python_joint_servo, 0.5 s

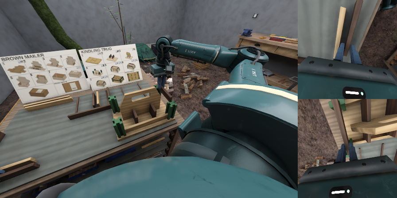R joints 102 82 -95 109 -85 97 -133, 380 -415 167, -3 1 -100, 34 94 0, 11. L joints 77 52 -86 88 -97 84 -73, 506 299 47, 0 0 -100, -95 33 0, 20. Torso joints 417. Base. Head -43 43. Camera 90 -56 490, 54 -49 -68, -68 -74 0
right.servo_j([1.775, 1.431, -1.657, 1.894, -1.483, 1.697, -2.326])
right.gripper.move(0.011)
left.servo_j([1.351, 0.900, -1.494, 1.528, -1.698, 1.469, -1.274])
left.gripper.move(0.020)
torso.move(0.417)
base.move(0.000, 0.000, 0.000)
head.move(-0.742, 0.750)

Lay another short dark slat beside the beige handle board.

right.servo_j([1.732, 1.447, -1.674, 1.915, -1.518, 1.631, -2.323])
right.gripper.move(0.000)
left.gripper.move(0.000)
